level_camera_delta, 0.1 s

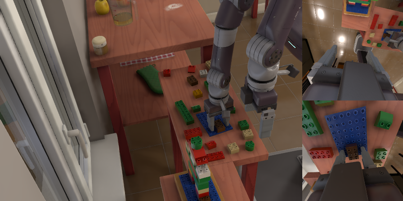R 138 971 946, 0 100 0, 95 0 31, 50. L 203 699 686, 0 100 0, -15 0 99, 94. Base. Camera 1759, -8 65 75, 99 12 0

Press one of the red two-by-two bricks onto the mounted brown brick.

R500499501500500500500 L500500500 B500500500
